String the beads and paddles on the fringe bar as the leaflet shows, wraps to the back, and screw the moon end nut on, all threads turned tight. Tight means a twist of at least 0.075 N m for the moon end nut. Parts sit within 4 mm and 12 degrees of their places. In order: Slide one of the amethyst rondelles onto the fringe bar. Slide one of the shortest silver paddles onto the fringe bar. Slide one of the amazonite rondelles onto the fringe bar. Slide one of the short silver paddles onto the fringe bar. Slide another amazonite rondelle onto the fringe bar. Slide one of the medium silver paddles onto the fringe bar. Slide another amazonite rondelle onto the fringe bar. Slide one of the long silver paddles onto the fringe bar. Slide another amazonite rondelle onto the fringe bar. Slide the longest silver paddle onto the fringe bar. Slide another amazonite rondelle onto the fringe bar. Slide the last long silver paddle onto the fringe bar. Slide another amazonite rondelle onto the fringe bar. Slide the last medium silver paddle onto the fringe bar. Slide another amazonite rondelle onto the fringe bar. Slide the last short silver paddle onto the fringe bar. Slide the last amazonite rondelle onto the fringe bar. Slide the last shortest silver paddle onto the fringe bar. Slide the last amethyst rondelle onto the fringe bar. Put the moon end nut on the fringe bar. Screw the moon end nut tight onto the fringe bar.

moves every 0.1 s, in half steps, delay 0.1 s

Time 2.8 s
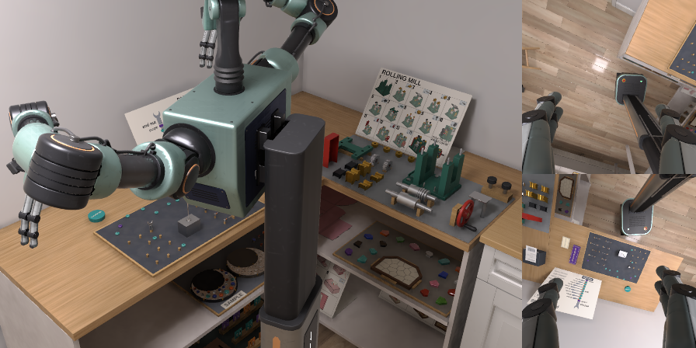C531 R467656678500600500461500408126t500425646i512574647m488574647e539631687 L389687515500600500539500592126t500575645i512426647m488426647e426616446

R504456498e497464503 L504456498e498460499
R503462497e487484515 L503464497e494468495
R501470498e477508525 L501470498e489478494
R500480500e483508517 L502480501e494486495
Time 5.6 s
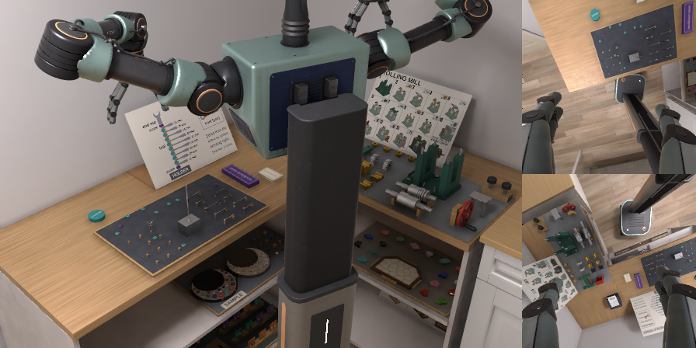C531 R580646700500600500411500454126t500425646i512574647m488574647e641624666 L416677623500600499589500546126t500575645i512426647m488426647e400606546

B497468431
B498470435
B498473443
B498477450
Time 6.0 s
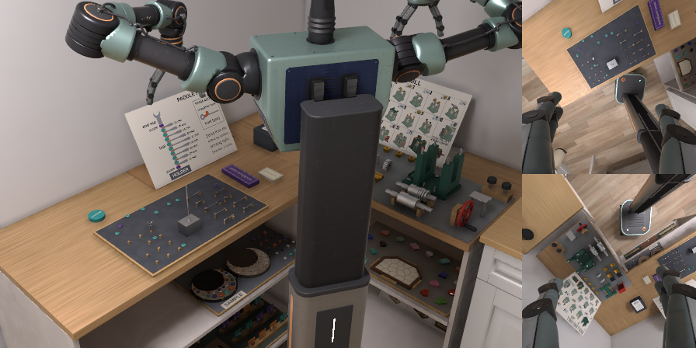C531 R618646689500600500403500475126t500425646i512574647m488574647e667624645 L441677652500600500597500525126t500575645i512426647m488426647e406606578

B499481459
B499486468
B499490477
B500495488
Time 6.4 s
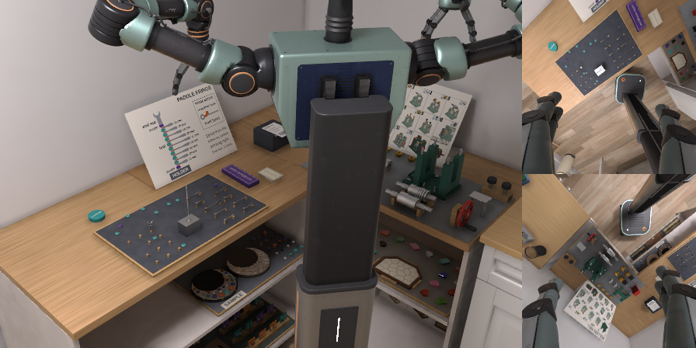C531 R636646681500600500401500486126t500425646i512574647m488574647e681624629 L456677664499600500599501514126t500575645i512426647m488426647e413606596

hold
hold
hold
hold
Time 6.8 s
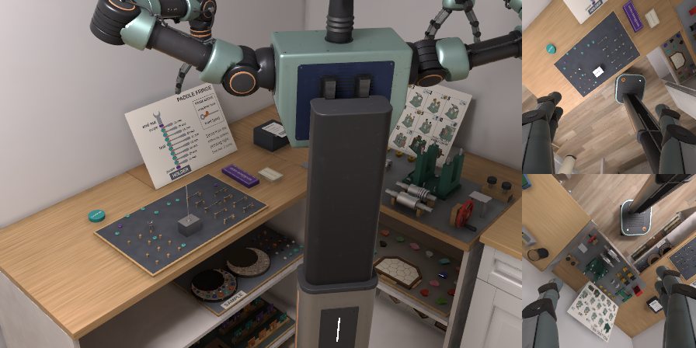C531 R636646680500600500401500488126t500425646i512574647m488574647e683624627 L457677665500600500599500512126t500575645i512426647m488426647e414606599

hold
hold
hold
hold
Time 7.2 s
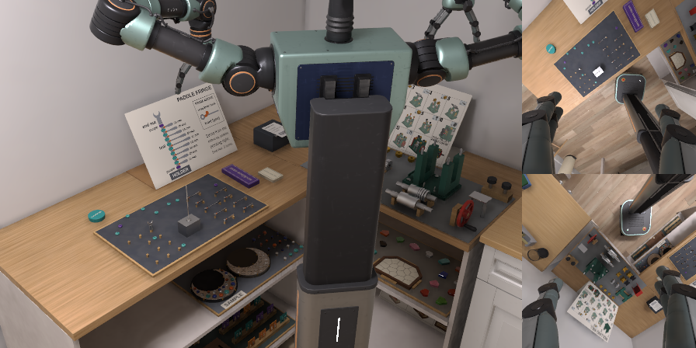C531 R637646680500600500401500488126t500425646i512574647m488574647e683624627 L457677665500600500599500512126t500575645i512426647m488426647e414606599

hold
hold
hold
hold
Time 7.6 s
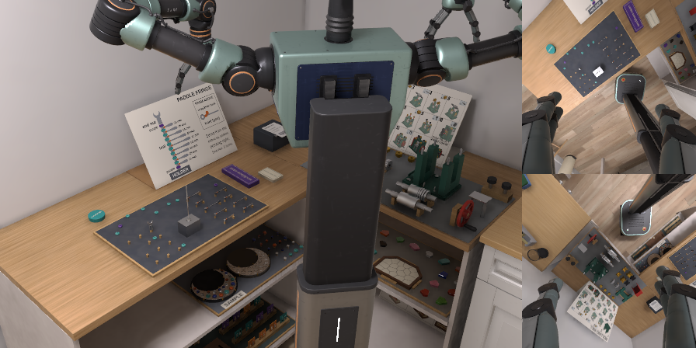C531 R636646680500600500401500488126t500425646i512574647m488574647e683624627 L457677665500600500599500512126t500575645i512426647m488426647e414606599

hold
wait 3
L501500496498498499500
L505504497498496496500
L511506496496494492500
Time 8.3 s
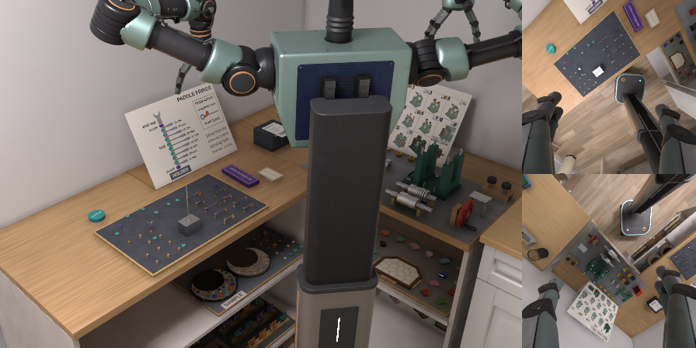C531 R637646680500600500401500488126t500425646i512574647m488574647e683624627 L457677665500600499599500513126t500575645i512426647m488426647e415606599

L517510495495490488500
L521514494493488486500
L525516492490484484500
L528518492488480480500
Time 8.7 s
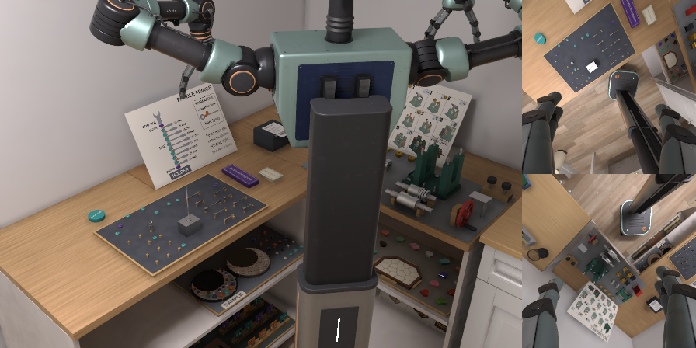C531 R637646680500600500401500488126t500425646i512574647m488574647e683624627 L460680665508600496598493519126t500575645i512426647m488426647e414607601

L532520493485476477500
L536520494482474475500
L539520493479468472500
L543520494477464471500
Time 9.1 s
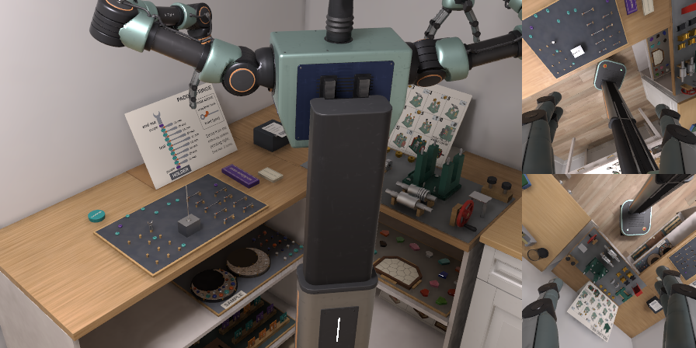C531 R636646680500600500401500488126t500425646i512574647m488574647e683624627 L467684663525596487591482537126t500575645i512426647m488426647e413609604

L545520493473462470500
L545520495468458469500
L544518500464454468500
L543518504461450468500
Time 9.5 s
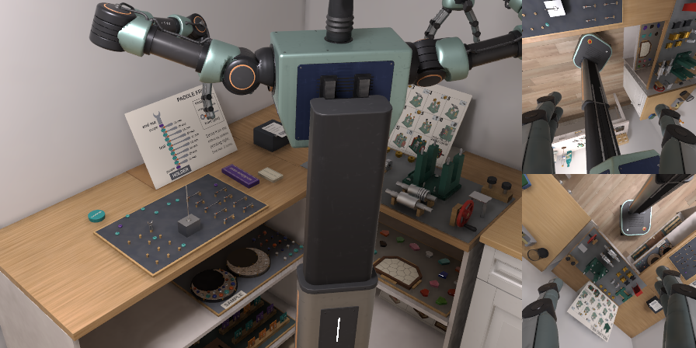C531 R637646680500600500401500488126t500425646i512574647m488574647e683624627 L476688662546587480575474560126t500575645i512426647m488426647e410615609

L539518509457446470500
L535520513453442469500
L529522516447438470500
L522528521442436470500
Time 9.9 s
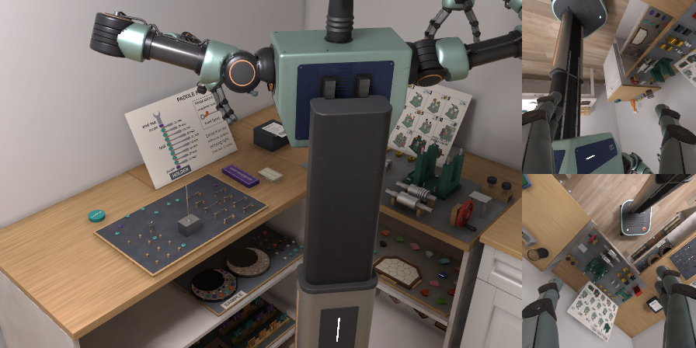C531 R637646680500600500401500488126t500425646i512574647m488574647e683624627 L485691664571568479542484589126t500575645i512426647m488426647e408622612

L514532527440436472500
L505542535438430472500
L495548545438424472500
L481554554443422474500e496546486
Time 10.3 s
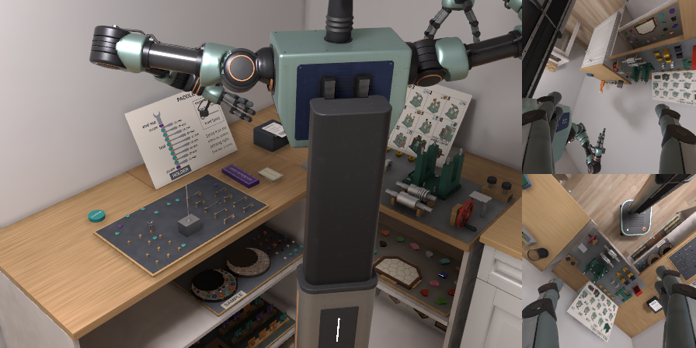C531 R636646680500600500401500488126t500425646i512574647m488574647e683624627 L490698671591541497491527596126t500575645i512426647m488426647e406631613

L465558562457424483500e498522499
Re500500500 L453558567473432496500e500512500
L443556570483436505500e500512497
L433554569490442515500e500506500
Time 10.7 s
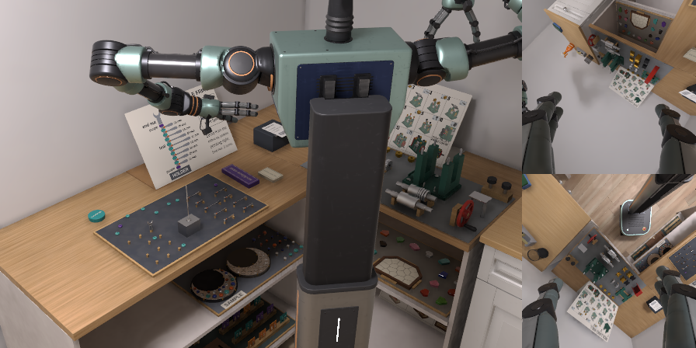C531 R636646680500600500401500488126t500425646i512574647m488574647e683625627 L483710685588534534452558566126t500575645i512426647m488426647e406638610

L420554563491446526500e500502500
L408554556491450534500e501500498
L397548547487452535500e499502494
L385542540482452534500
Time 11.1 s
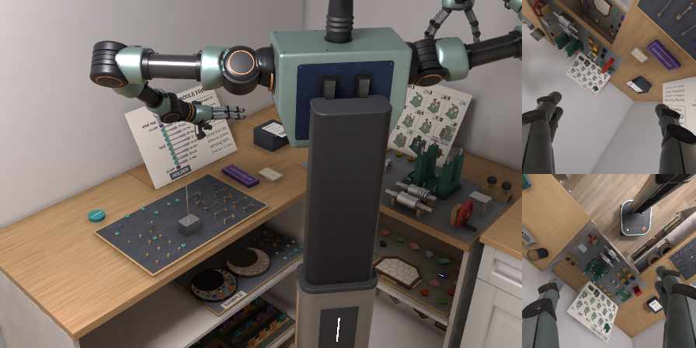C531 R636646680500600500401500488126t500425646i512574647m488574647e683624627 L466722699562549561422552536126t500575645i512426647m488426647e406639611

L375530532479448529500
L369520525475442521500e499516479
L361512515476436511500e500526472
L358506506477430502500
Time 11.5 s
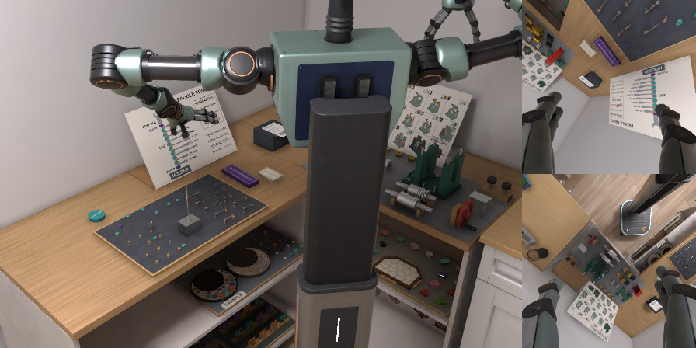C531 R636646680500600500401500488126t500425646i512574647m488574647e682624627 L439730708524569568407536496126t500575645i512426647m488426647e406640608

L356498499481422495500
L363496491486416489500
L372496483490412481500
L384498475492412478500
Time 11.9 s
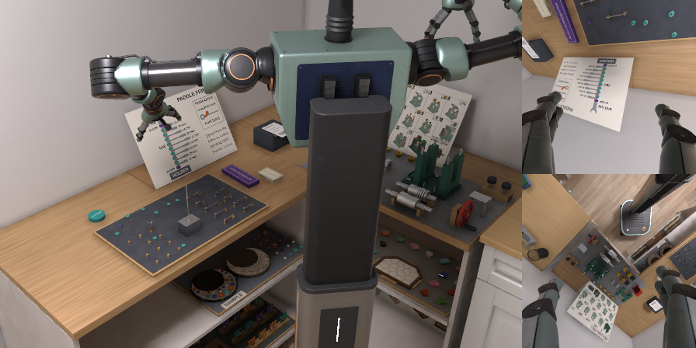C531 R636646680500600500401500488126t500425646i512574647m488574647e683625627 L413732708495578562420534451126t500575645i512426647m488426647e406647603

L402500469495412475500
L421506464496416473500
L439512461494420472500
L455514460494424472500
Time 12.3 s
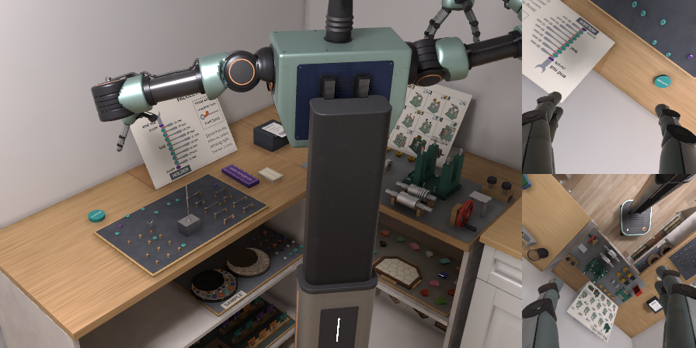C531 R636646680500600500401500488126t500425646i512574647m488574647e683625627 L387733702473585545479540411126t500575645i512426647m488426647e408659600

L472516462494430472500
L485518465494434472500
L497518469493440474500
L504516473492446475500
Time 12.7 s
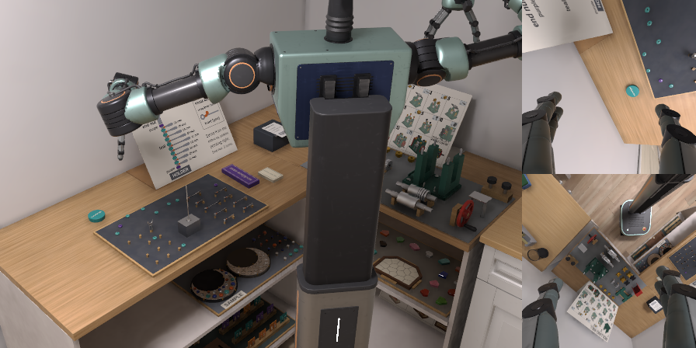C531 R636646680500600500401500488126t500425646i512574647m488574647e683625627 L380737694474593526535534413126t500575645i512426647m488426647e411669602

L512516476491452477500
L516514480492458478500
L521512484491462480500
L521508486491466482500
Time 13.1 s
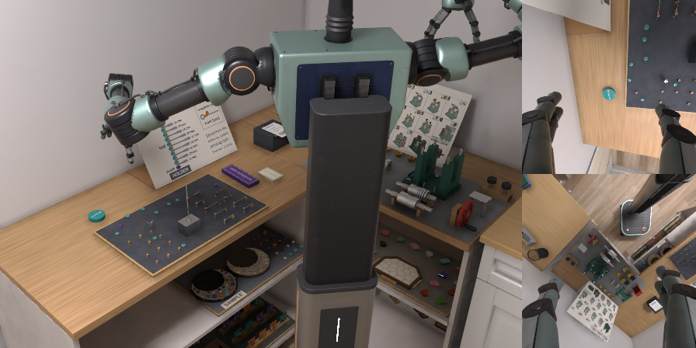C531 R636646680500600500401500488126t500425646i512574647m488574647e683625627 L382741689484598512569520430126t500575645i512426647m488426647e414676606

L522506489493472484500
L520504491493478486500
L519504492493482489500
L515502494495484491500
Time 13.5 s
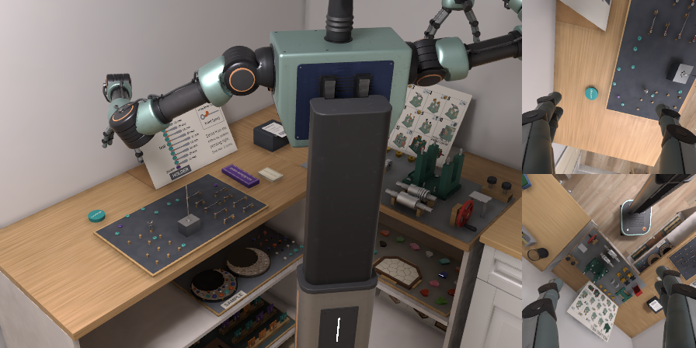C531 R636646680500600500401500488126t500425646i512574647m488574647e683625627 L387743687494600504584507445126t500575645i512426647m488426647e416680609

L511500496496490492500
L508498496497494495500
hold
hold
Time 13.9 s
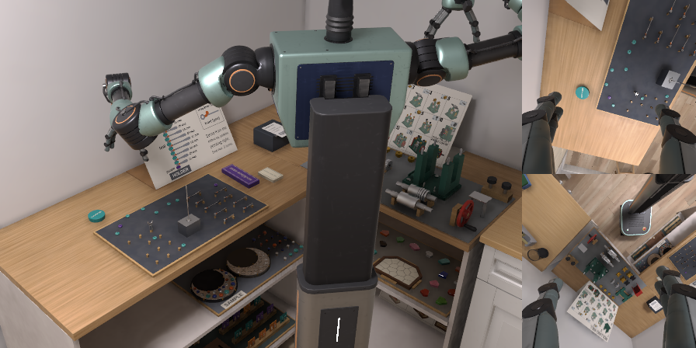C531 R636646680500600500401500488126t500425646i512574647m488574647e683625627 L390743686500600500588500453126t500575645i512426647m488426647e417682611

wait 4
L501496496
hold
hold
L499500494t500499500i500501500m500501500
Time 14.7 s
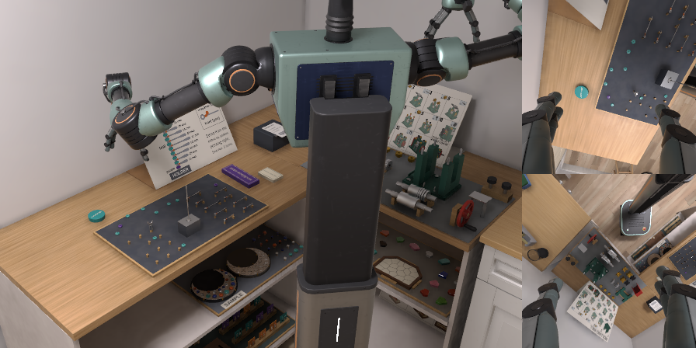C531 R636646680500600500401500488126t500425646i512574647m488574647e683625627 L390743686500600500588500453126t500575645i512426647m488426647e417682611

L496504486500498500500t500491500i500509500m500509500
L491510477500496500500t500488500i500512500m500512500
L487520471500494500500t500489500i500511500m500511500
L487528471t500492500i500511500m500511500
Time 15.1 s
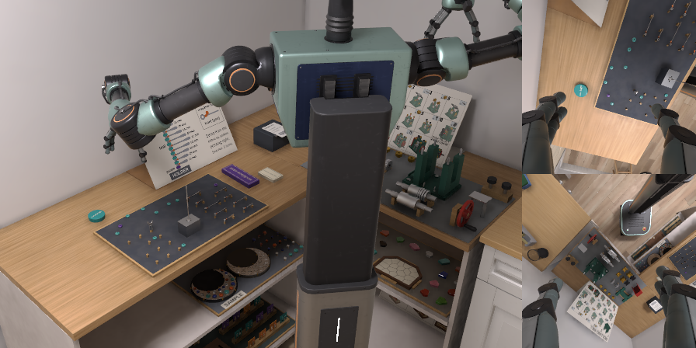C531 R636646680500600500401500488126t500425646i512574647m488574647e683625627 L389744684500600500589500454121t500570646i512432647m488432647e416681609

L489532476502496501500t500493500i500511500m500511500
L491534480502494501500t500494500i500511500m500511500
L492534481500494500500t500494500i500511500m500511500
L494534482500496500500t500494499i500511496m500511496
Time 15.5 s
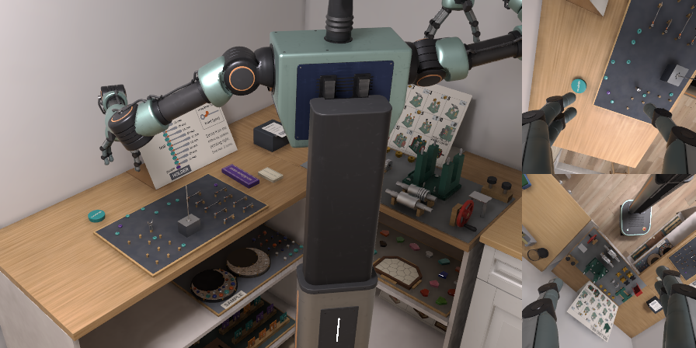C531 R636646680500600500401500488126t500425646i512574647m488574647e683625627 L386750679500600500590500457096t500558646i512446647m488446647e416680606

L494536482500496500500t500493499i500511492m500511492
L493538484500496500500t500492500i500513486m500513486
L494538485500496500500t500491497i500512487m500512487
L494538485500494500500t500491494i500511492m500511492
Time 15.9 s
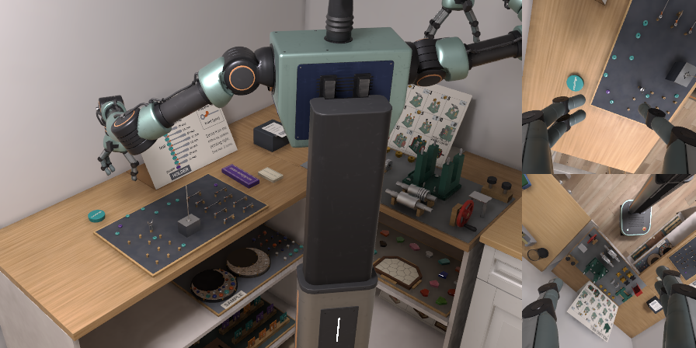C531 R636646680500600500401500488126t500425646i512574647m488574647e683625627 L385759676500600500592500460070t500549645i512463639m488463639e417683605

L494536485t500491490i500510496m500510496
L494536485502496501500t500487487i500510499m500510499
L496536486502496501500t500489490i500505500m500505500
L496538486500494500500t500492494i500505500m500505500
